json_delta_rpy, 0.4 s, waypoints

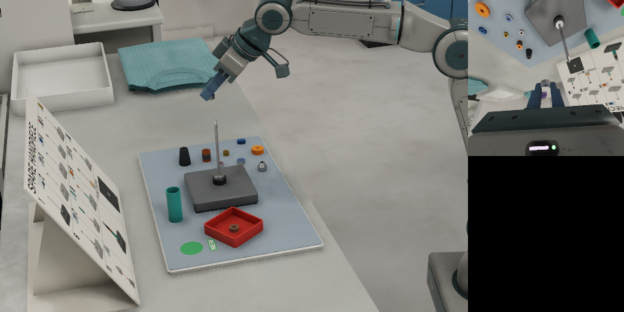R 647 -119 225, 63 -15 -77, 24 97 1, 17. Base. Camera 529 1363 852, 4 -88 -47, -100 -2 -5

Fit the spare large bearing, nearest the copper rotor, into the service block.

{"arm": {"position": {"x": -11.7, "y": 52.3, "z": -12.8}, "rotation": {"roll": 0.2, "pitch": 0.4, "yaw": 0.0}, "grip": 0.08}}
